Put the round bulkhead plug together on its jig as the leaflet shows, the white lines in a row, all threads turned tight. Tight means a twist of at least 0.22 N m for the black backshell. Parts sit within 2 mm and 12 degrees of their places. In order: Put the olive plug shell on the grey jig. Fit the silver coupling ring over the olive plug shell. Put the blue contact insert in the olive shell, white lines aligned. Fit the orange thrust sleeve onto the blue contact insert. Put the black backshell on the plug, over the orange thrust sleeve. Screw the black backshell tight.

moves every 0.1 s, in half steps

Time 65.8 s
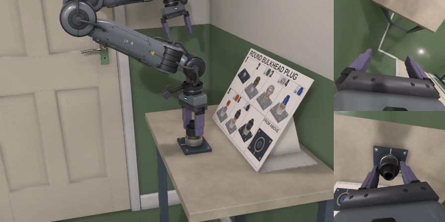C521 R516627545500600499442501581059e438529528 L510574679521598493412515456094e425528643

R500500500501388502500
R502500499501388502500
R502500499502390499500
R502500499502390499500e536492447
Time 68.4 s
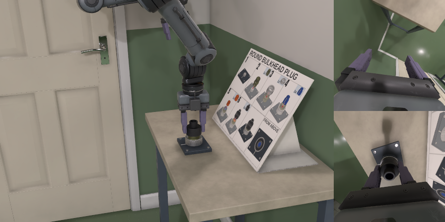C521 R517627545500600500599500511049e493509490 L510574679521598493412515456094e425528643

R498500501500526500500
R500500500500554500500e475514500
R498500501500580500500
R498500501500602500500
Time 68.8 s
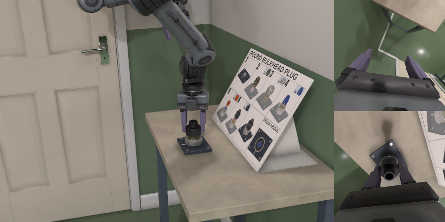C521 R517627545500600500596500473049e488511490 L510574679521598493412516456094e425528643

R498500501500612500500
R498500501500614500500e450526507
R498500501501614502500
R498500501501614502500e442528516
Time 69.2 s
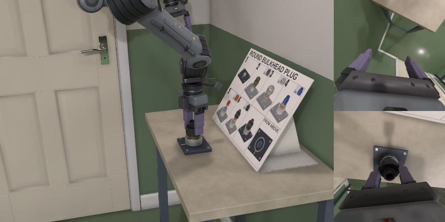C521 R517627545501600500541500409049e477516491 L510574679521598493412515456094e425528642

R496500501501612502500
R496502501500612500500
R497502503500614500500e433528532
R497500503501614502500
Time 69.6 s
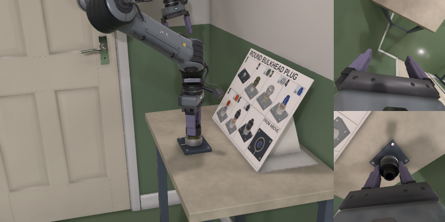C521 R517627545501600499457500410049e464522497 L510574679521598493412515456094e425528643

R497500503503614501500
R497500503502614499500e434522553
R498500505500612500500
R498500505501614502500
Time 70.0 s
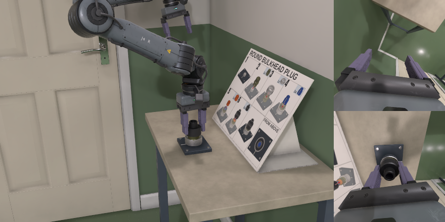C521 R517627545501600499403500476049e450527507 L510574679521598493412515456094e425528643

R498500505503614501500
R498500505502614499500
R499500504500614500500
R500500506501612502500
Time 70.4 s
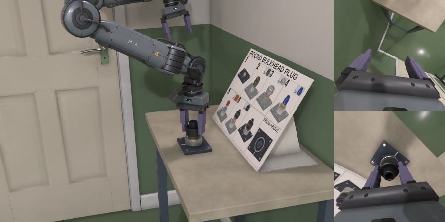C521 R516627545500600499420501560049e441529520 L510574679521598493412515456094e425528643

R500500506502612499500
R499500504502610499500
R499500504502594499500e492500567
R501500504500572500510
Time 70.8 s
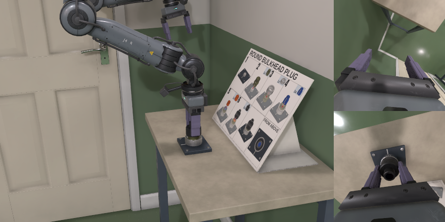C521 R516627545500600500488500599049e437529534 L510574679521598493412516456094e425528643

R501500504500546500500
R501500504502526499500
R501500504502506499500
R501498502500486500500
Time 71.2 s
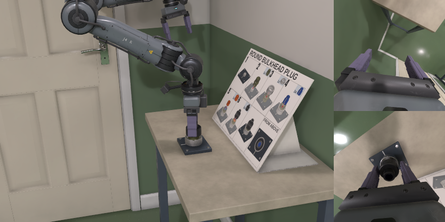C521 R516627545500600500510500599059e437529539 L510574679521598493412515456094e425528643

R502498499500462500500
R502500499500440500500
R500500500500416500500
R500500500500396500500
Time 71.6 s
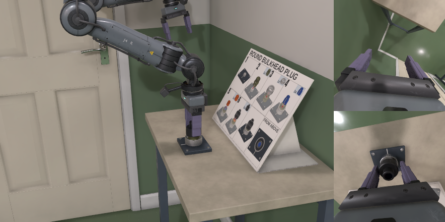C521 R516627545500600500466500594059e438529531 L510574679521598493412515456094e425528643

R502500499500390500500
R500500500501390502500
R500500500501390502500
R500500500502390499500
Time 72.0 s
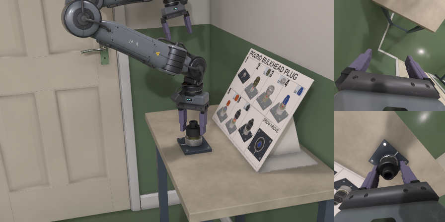C521 R516627545500600499407500536059e443529517 L510574679521598493412515456094e425528643

R500500500502390499500
R500500500501390502500e546490450
R503500501501390502500
R503498501502392499500
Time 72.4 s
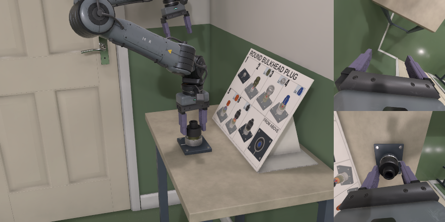C521 R516627546500600500412500452059e454526504 L510574679521598493412515456094e425528643

R501500497500392500500
R500500500500390500500e563478463
R501500502501390502500
R501500502501390502500
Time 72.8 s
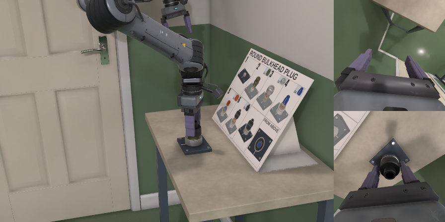C521 R516627545500600500479500402059e468521495 L510574679521598493412516456094e425528643

R502498499502390499500e558474478
R500500500502390499500
R498500501500390500500
R503498501500390500500
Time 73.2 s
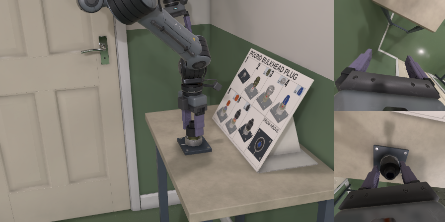C521 R516627545501600500560500420059e481515491 L510574679521598493412515456094e425528643

R501500502501392502500e544480497
R500500500500394500500
R498500501500410500500
R500500500500430500477
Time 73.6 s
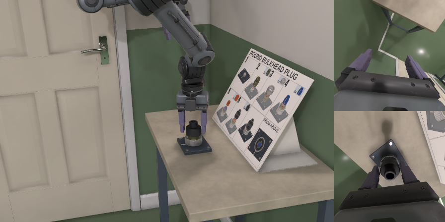C521 R516627545500600500599500486059e490510490 L510574679521598493412516456094e425528643

R501500502500454500500
R501500502500474500500
R500500500500488500500
hold
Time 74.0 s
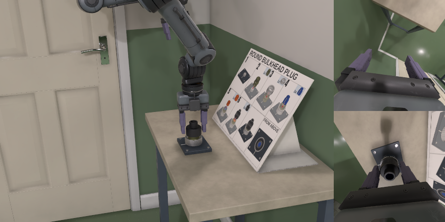C521 R516627545500600500599500510051e493509490 L510574679521598493412516456094e425528643

hold
hold
hold
R500500500501524502500
R500500500501552502500
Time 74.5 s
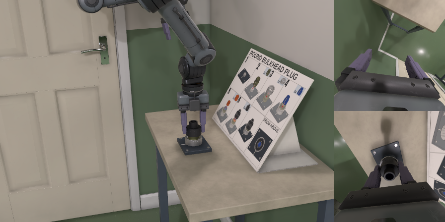C521 R517627545500600500600500503049e492509491 L510574679521598493412516456094e425528643

R500500500500578500500e466518499
R500500500500598500500
R498500501500606500500
R498500501500602500500
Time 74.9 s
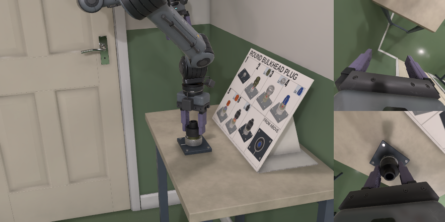C521 R517627545500600500578500438049e484513490 L510574679521598493412516456094e425528643

R498500501500576500500e463518504
R498500501501550502500
R498500501501538502500
R498500501500534500500
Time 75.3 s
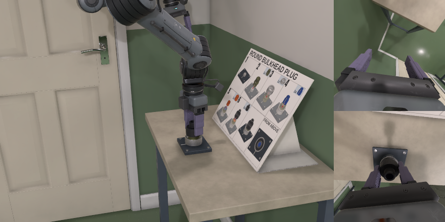C521 R517627545500600500542500409049e478516491 L510574679521598493412515456094e425528643

R498500501500534500500
R498500501501540502500
R498500501501566502500e462518513
R499500503500592500500
